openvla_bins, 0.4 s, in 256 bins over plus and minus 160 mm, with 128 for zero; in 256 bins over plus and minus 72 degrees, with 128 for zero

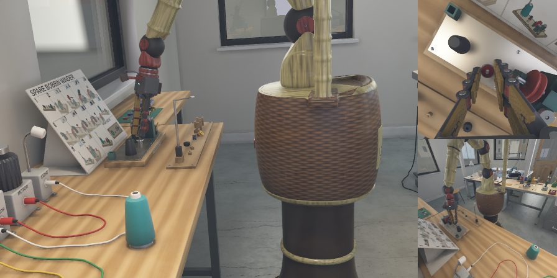R -226 -30 1585, -16 98 16, -47 -21 86, 24. Base. Camera 471, -7 -96 -28

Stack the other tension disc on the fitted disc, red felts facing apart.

128 136 130 128 128 128 35 128 128 128
